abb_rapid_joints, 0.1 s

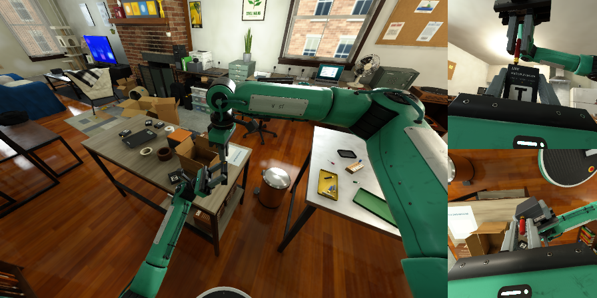R joints 102 19 -89 101 -78 95 -166, 518 -1 361, -1 -3 -100, -93 36 0, 16. L joints 10 2 -16 98 -45 68 -89, 502 5 301, -1 -74 68, -100 1 -1, 54. Torso joints 658. Base. Head 0 40. Camera 140 0 709, 76 0 -65, 0 -100 0
T_ROB_R: MoveAbsJ [101.8,18.7,-88.5,100.7,-78.0,94.5,-166.3], vmax, fine, tool0;
T_ROB_R: g_MoveTo 15.9;
T_ROB_L: MoveAbsJ [9.6,2.3,-15.9,97.9,-45.3,67.5,-88.6], vmax, fine, tool0;
T_ROB_L: g_MoveTo 54.4;
Set_torso [658.3];
Set_base [0.0,0.0,0.0];
Set_head [-0.1,40.0];

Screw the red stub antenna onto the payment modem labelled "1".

T_ROB_R: MoveAbsJ [101.8,18.6,-88.5,100.6,-77.9,94.6,-166.3], vmax, fine, tool0;
T_ROB_R: g_MoveTo 12.9;
T_ROB_L: g_MoveTo 44.6;
Set_head [0.1,40.0];
